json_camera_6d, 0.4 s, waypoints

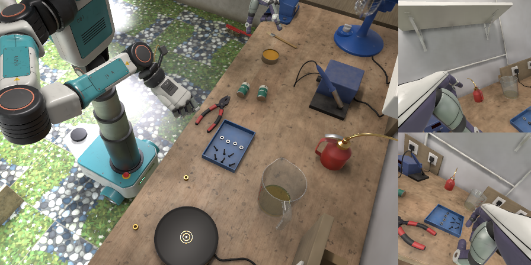R -42 -69 965, 18 51 84, 79 43 -43, 14, tips 17 25 104, 17 71 105, 6 37 87, -9 31 79, -18 32 70. L 209 -334 1008, 4 96 27, -75 -15 65, 64, tips 15 10 122, 16 -103 119, 7 -36 87, -8 -32 79, -18 -32 71. Camera 905, 1 -58 -82
{"right": {"position": [-0.042, -0.069, 0.965], "rotation": [0.583, -0.746, 0.324, 0.792, 0.432, -0.431], "gripper": 0.014, "thumb": [0.017, 0.025, 0.104], "index": [0.017, 0.071, 0.105], "middle": [0.006, 0.037, 0.087], "ring": [-0.009, 0.031, 0.079], "little": [-0.018, 0.032, 0.070]}, "left": {"position": [0.209, -0.334, 1.008], "rotation": [-0.664, 0.226, -0.713, -0.746, -0.149, 0.649], "gripper": 0.064, "thumb": [0.015, 0.010, 0.122], "index": [0.016, -0.103, 0.119], "middle": [0.007, -0.036, 0.087], "ring": [-0.008, -0.032, 0.079], "little": [-0.018, -0.032, 0.071]}}

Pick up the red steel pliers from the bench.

{"right": {"position": [-0.002, -0.098, 1.010], "rotation": [0.498, -0.791, 0.355, 0.837, 0.331, -0.436], "gripper": 0.014, "thumb": [0.017, 0.025, 0.104], "index": [0.017, 0.071, 0.106], "middle": [0.006, 0.036, 0.087], "ring": [-0.009, 0.031, 0.077], "little": [-0.018, 0.032, 0.070]}, "left": {"position": [0.209, -0.334, 1.011], "rotation": [-0.665, 0.224, -0.713, -0.746, -0.152, 0.648], "gripper": 0.064, "thumb": [0.016, 0.010, 0.122], "index": [0.016, -0.102, 0.119], "middle": [0.007, -0.036, 0.086], "ring": [-0.008, -0.031, 0.078], "little": [-0.018, -0.032, 0.069]}}
